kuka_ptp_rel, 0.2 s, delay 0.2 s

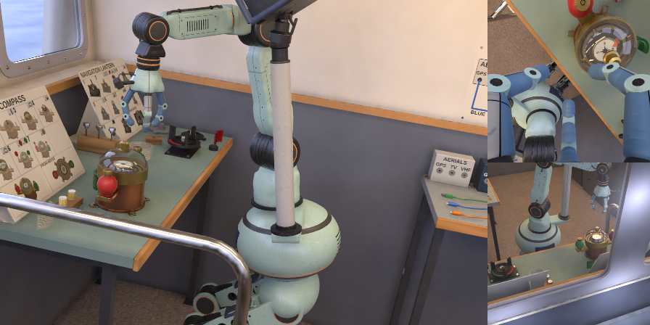R joints -46 0 91 -9 82 112, 302 273 270, -1 -2 -100, 43 -90 1, 54, tips 0 -35 146, 31 17 146, -31 17 146. Torso joints 151. Base. Camera -156 1720 705, 11 -94 -32, -98 -17 14

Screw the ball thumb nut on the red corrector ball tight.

END
